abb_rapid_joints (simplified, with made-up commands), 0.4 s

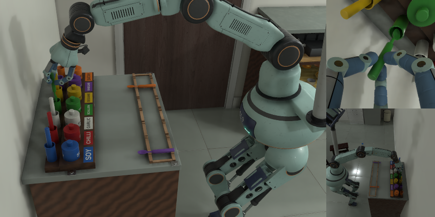R joints 0 47 45 -9 51 -98, 757 -31 161, 45 -13 -88, -16 96 -22, 10, tips 0 -13 146, 11 7 146, -11 6 146. Torso joints 224. Base. Camera 613 1049 776, -18 -80 -57, -98 19 4
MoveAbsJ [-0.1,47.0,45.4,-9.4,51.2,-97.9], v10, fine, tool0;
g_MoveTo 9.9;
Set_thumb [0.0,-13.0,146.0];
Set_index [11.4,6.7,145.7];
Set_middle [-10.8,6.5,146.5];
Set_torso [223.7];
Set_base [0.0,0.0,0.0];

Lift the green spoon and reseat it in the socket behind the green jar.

MoveAbsJ [0.1,48.1,49.0,-9.2,46.3,-97.2], v100, fine, tool0;
g_MoveTo 0.0;
Set_thumb [0.0,-6.1,142.8];
Set_index [1.9,1.3,140.1];
Set_middle [-0.5,-1.1,140.5];
